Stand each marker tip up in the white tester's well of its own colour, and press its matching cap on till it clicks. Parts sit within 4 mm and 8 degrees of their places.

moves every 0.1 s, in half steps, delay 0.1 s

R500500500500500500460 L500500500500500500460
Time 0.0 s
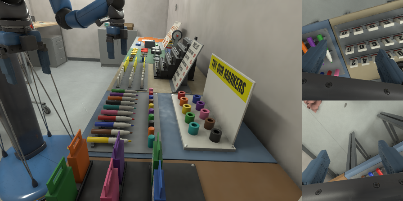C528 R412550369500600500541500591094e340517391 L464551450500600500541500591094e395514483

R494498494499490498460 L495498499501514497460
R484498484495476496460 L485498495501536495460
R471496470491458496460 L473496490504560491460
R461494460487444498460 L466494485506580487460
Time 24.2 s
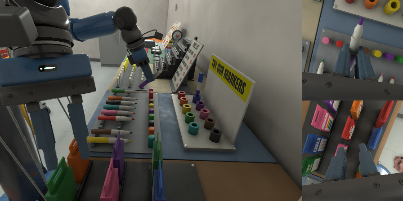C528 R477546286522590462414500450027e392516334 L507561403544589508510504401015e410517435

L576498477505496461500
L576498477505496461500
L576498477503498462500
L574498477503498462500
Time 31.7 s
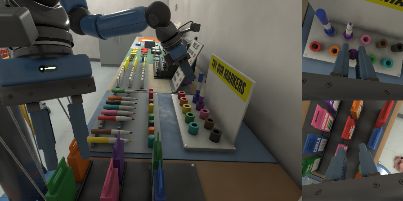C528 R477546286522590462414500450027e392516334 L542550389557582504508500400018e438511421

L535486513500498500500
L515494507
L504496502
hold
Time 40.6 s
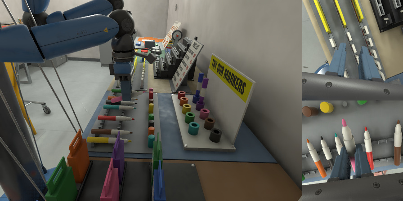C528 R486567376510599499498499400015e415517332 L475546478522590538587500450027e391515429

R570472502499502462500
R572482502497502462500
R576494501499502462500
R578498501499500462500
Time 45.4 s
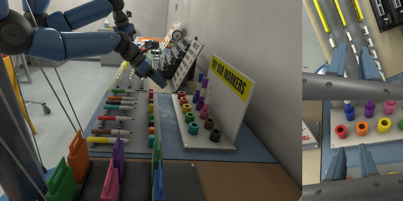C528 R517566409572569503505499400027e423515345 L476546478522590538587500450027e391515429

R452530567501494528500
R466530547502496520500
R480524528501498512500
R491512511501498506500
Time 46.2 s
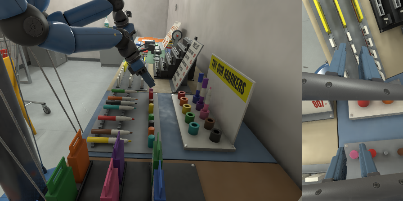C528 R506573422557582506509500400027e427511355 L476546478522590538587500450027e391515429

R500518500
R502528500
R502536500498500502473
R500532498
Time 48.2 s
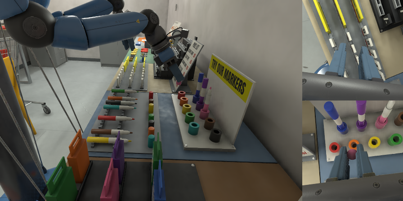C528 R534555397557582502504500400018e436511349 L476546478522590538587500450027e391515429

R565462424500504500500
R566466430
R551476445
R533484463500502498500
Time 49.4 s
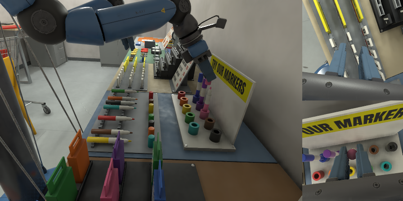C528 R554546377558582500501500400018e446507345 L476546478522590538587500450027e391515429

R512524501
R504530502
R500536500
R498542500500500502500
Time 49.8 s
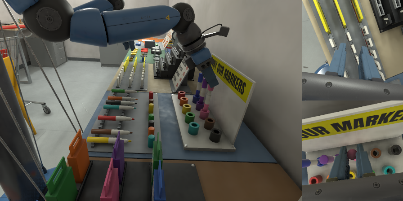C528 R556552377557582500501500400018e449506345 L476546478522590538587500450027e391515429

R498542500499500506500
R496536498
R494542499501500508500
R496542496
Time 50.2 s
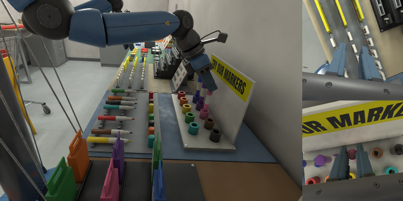C528 R556556378558582500501500400018e450505346 L475546478523590538587499450027e391515429

hold
hold
hold
R498522498498500504510
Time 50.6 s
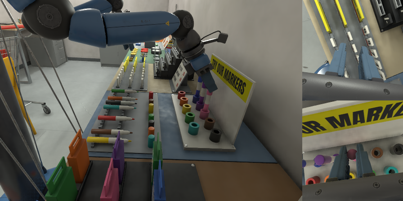C528 R556556378557582500500500400018e450505346 L475546478522590538587500450027e390515429

R498506498500500500509
R502502498
hold
hold
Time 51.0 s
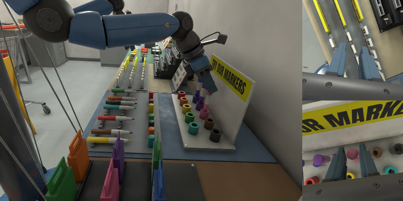C528 R556557377557582500500500400027e449506345 L476547478522590538587500450027e391516429

hold
hold
hold
hold
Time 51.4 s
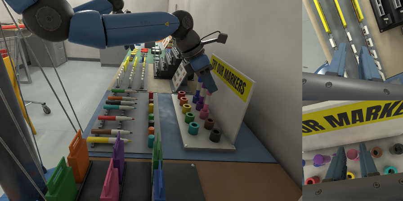C528 R556556377557582500500500400027e449506345 L475546478522590538587500450027e391516429

hold
hold
hold
R498498500
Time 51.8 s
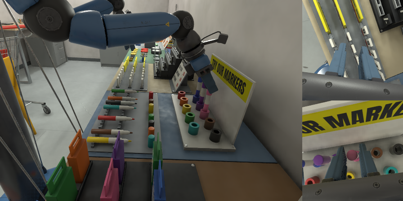C528 R556556377557582500500500400027e449506345 L476546478522590538587500450027e391515429

hold
hold
R492488501500500502500
R478474500499500506500
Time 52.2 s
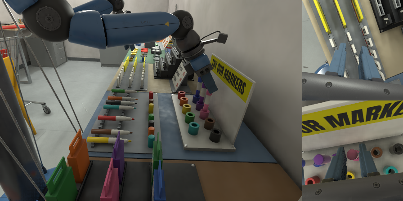C528 R556556377557582500500500400027e449506345 L476546478522590538587500450027e391515429

R457468494499500512500
R437472488500500518500
R417498475500500522500
R407526466500500526500
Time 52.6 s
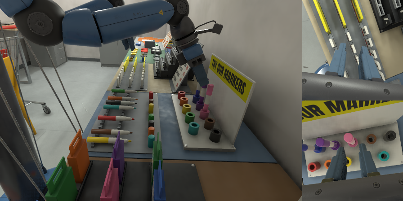C528 R545550376548588500501500400027e445508344 L476546478522590538587500450027e391515429

R402540461501502528500
R400544459499500530500
R400544459499500530500
R398544459499500530500
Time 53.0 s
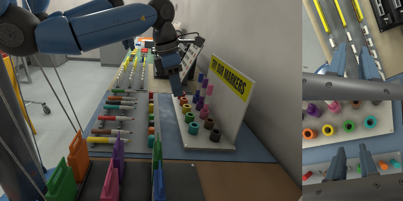C528 R523558367529596500501500400027e434513338 L476546478522590538587500450027e391515429

R398544459501500530500
R398544459501500530500
R398542459499500528500
R400540461499500528500
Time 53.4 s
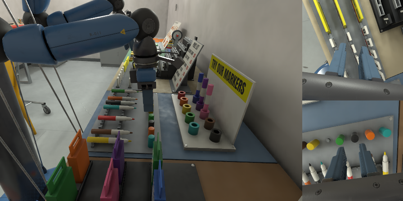C528 R500568358507600500501500400027e422516333 L476546478522590538587500450027e391515429

R402538461499502528500
R406536464501500528500
R429526472500500520500
R456516484499500512500
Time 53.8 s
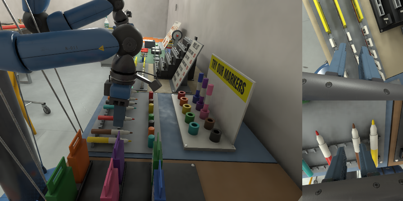C528 R479576350487599500501500400027e411517329 L476546478522590538587500450027e391515429

R479508492
R494502497500500504500
hold
hold
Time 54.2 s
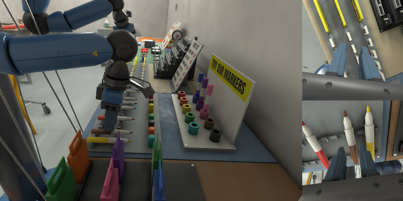C528 R475577348482598500500500400027e408517328 L476546478522590538587500450027e391515429

R498516500499500506500
R498530500499500512473
R498534500499500514500
R498532500499500514500
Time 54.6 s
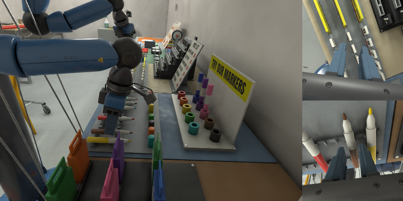C528 R475582348476597500500500400027e411517328 L476546478522590538587500450027e391515429

R498520500
R500512500500500502500
hold
hold
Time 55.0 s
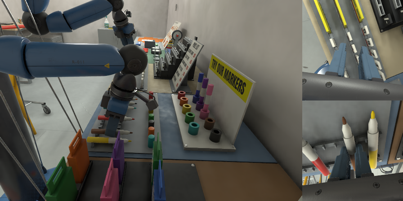C528 R475584348472596499500499400015e415517329 L475546478522590538587500450027e391515429

hold
R502498500499500494500
R506480499499502486500
R512454501498504474500
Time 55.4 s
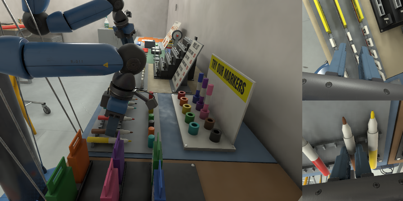C528 R475583348475597499500499400015e414517329 L476546478522590538587500450027e390516429

R520436502497504466500
R535438505495504464500
R551450509495506462500
R561458513495506462500
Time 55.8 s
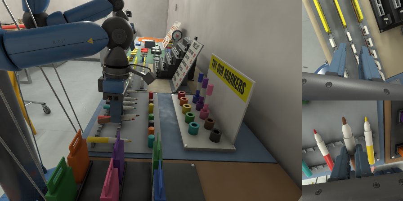C528 R482570349500600496496496400015e406517327 L475546478522590538587500450027e391516429

R566462514495504462500
R570466514497504462500
R570472514497504462500
R572484516495504462500
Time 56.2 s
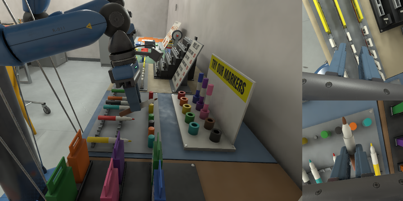C528 R497563352528596493491495401015e406517327 L476546478522590538587500450027e391515429

R574494517495504462500
R576498517497504462500
R576500517497506462500
R576500515495506462500
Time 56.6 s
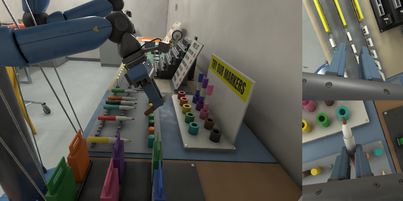C528 R513561356553584488486495401015e409517328 L476546478522590538587500450027e391515429

R576498515495504462500
R574498515495504462500
R574496515497506462500
R574498515497506462500
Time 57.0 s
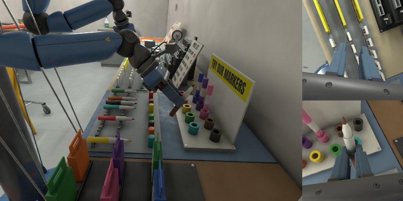C528 R530561359574565482480495402015e415517331 L476546478522590538587500450027e391515429

R574498513495504462500
R573500507495504462500
R570502502495504464500
R556504501497504472500
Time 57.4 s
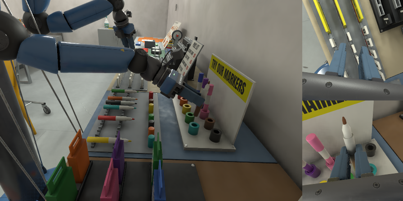C528 R546560362589540477476498403015e425515337 L476546478522590538587500450027e391515429

R538502501498502480500
R520500498
hold
R498500498
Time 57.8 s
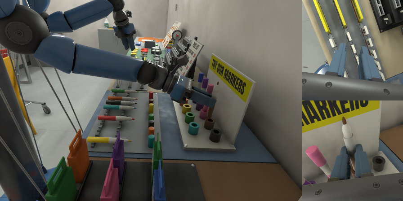C528 R554561362593529476475500403015e434513341 L476546478522590538587500450027e391515429

hold
hold
hold
R504502500
R508506501500502498500
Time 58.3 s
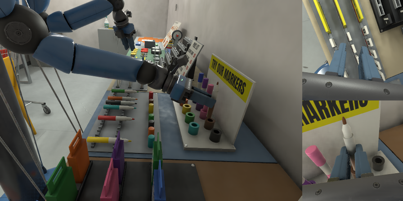C528 R554561362593529476475500403015e434513341 L476546478522590538587500450027e391515429

R508512501
R508520501
R504532500
R502538500500500500512
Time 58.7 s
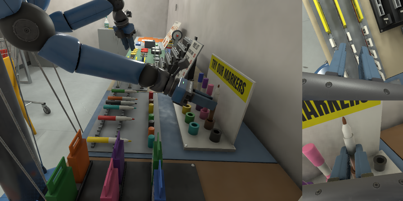C528 R555564362593528475474500403015e438511343 L476546478522590538587500450027e391515429

R500534500
R500522500
R500512500
hold
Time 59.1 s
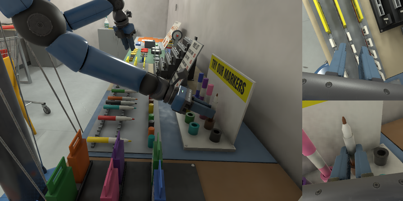C528 R556571362593528475474500403018e443509346 L476546478522590538587500450027e391515429

hold
hold
hold
R488496503500498504500
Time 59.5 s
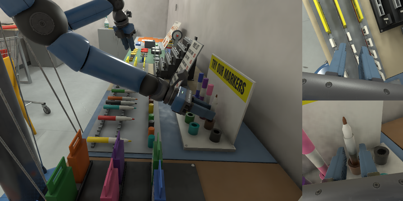C528 R556571362593528475474500403027e443508346 L476546478522590538587500450027e391515429

R473494508501496508500
R452492520501496514500
R435490534502492520500
R424494545504488528500
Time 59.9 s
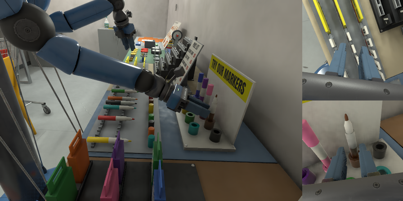C528 R550570365591534477476499403027e435512343 L476546478522590538587500450027e391515429

R421500555505488532500
R419502559503488534500
R419504561503486536500
R421504561505486536500
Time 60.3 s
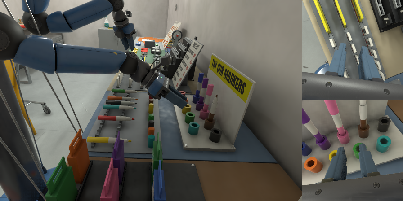C528 R532569376583555486485497401027e422516338 L476546478522590538587500450027e391515429

R421504559505488534500
R423510555503488532500
R432514548503488530500
R451514537504492524500
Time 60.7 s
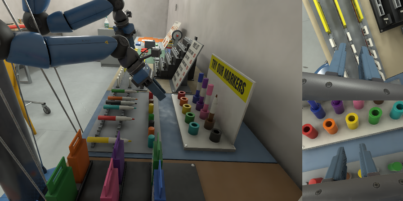C528 R514571389567574496496498400027e418517337 L476546478522590538587500450027e391515429

R470512523501496514500
R487506509501498506500
R498502502
hold
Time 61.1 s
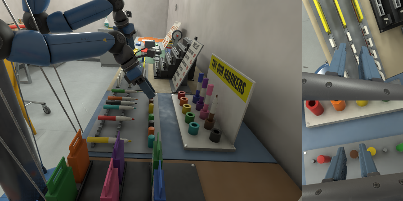C528 R506573395558582500501500400027e417517337 L476546478522590538587500450027e391515429

hold
R500508500
R500518500
R502530500
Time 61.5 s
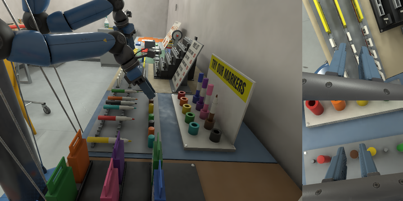C528 R507574395558582500501500400027e418516337 L476546478522590538587500450027e391515429

R504538500500502502473
R502532498
R500520498
R500510500
